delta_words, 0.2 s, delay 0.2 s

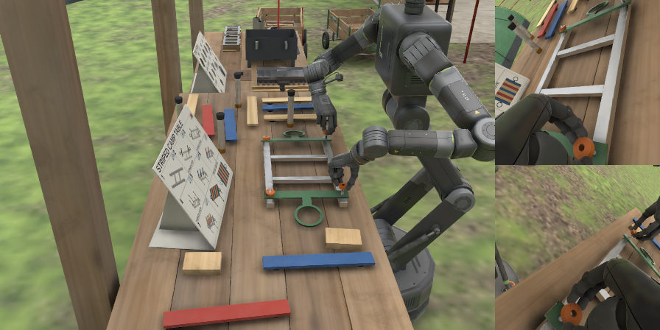R 292 843 1695, 0 100 0, 34 0 -94, 21, tips 14 27 125, 23 63 126, 6 63 126, -10 43 56, -22 42 51. L 291 843 1314, -1 100 0, 64 0 -77, 21, tips 14 -28 124, 23 -64 125, 7 -64 126, -10 -43 57, -22 -41 52. Base. Camera 1717, -1 51 86, 100 1 0

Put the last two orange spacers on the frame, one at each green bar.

R left 1 down 7 tipaway 0 close 15t501510498i500495498m500496498r500500500l501500500 L left 1 down 8 away 1 tipright 1 close 15t501491498i499505498m500504498r500500500l500500500 B500500500
